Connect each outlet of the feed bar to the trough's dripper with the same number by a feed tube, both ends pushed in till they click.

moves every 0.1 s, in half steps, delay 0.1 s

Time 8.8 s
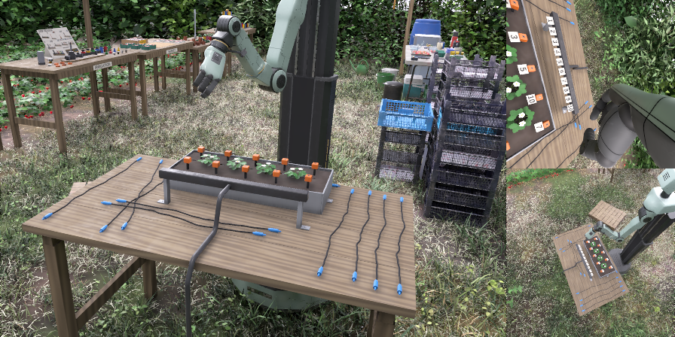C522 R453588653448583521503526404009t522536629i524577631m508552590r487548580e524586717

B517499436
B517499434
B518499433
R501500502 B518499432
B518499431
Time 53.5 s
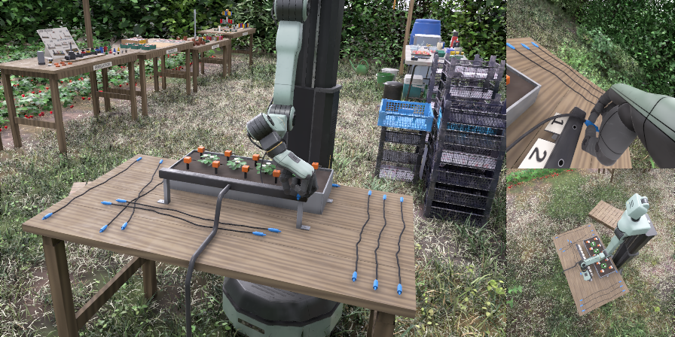C522 R543653571505600498593495462000t522542628i525566631m508554576r486552567e531612661

R502512506i501491495
hold
hold
R501506504i502492495
Rt503508498
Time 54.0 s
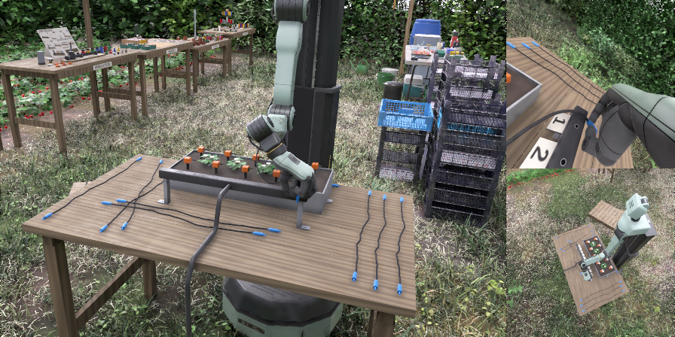C522 R543654572505600498593495463000t521541628i525566631m508554576r486552567e532612661

hold
hold
hold
hold
hold
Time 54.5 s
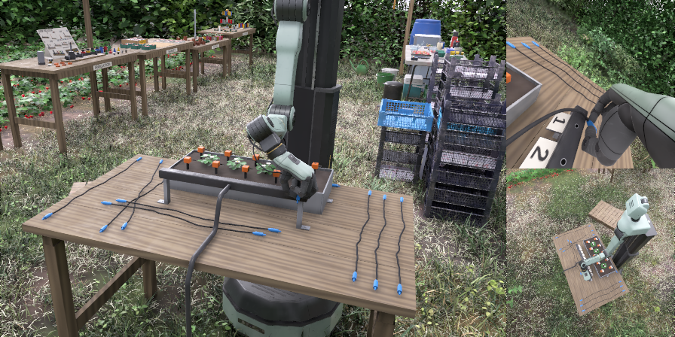C522 R543654572505600498593495462000t522541628i525566631m508554576r486552567e532612661

R501506504t503510496i501490494m500500501r500500501
R501508504t504518492i503483489m500500502r500500502
R501510504t505524487i505478484m500500501
R501512504r499500500
Ri505477484m500500499r500500499
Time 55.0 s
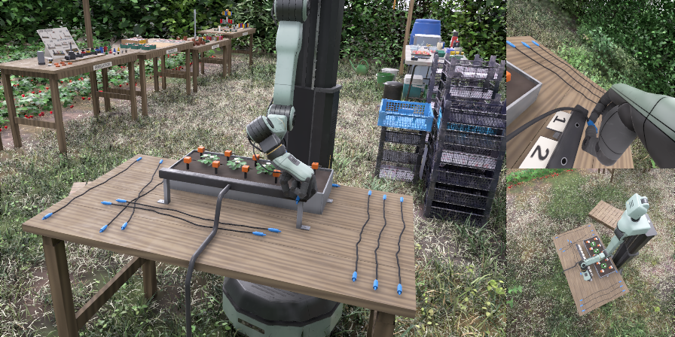C522 R542655572505600498593495462000t521542628i525566631m508554577r486552569e532612661

R501508504
hold
hold
R499496496
R497484491
